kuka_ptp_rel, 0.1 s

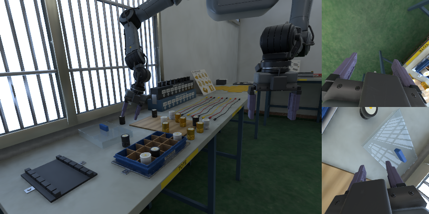R joints 0 72 -53 99 -29 -46 60, 268 -522 97, 15 -35 -92, 48 -79 38, 54. L joints 12 -6 -25 81 -5 -95 30, 463 33 171, 0 0 -100, 0 -100 0, 94. Torso joints 677. Base. Camera 1025 -135 332, -93 -27 -24, -27 96 -6

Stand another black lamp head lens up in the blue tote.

R: PTP_REL {A1 -2.87, A2 2.74, A3 0.21, A4 -0.65, A5 2.54, A6 5.80, A7 5.19}
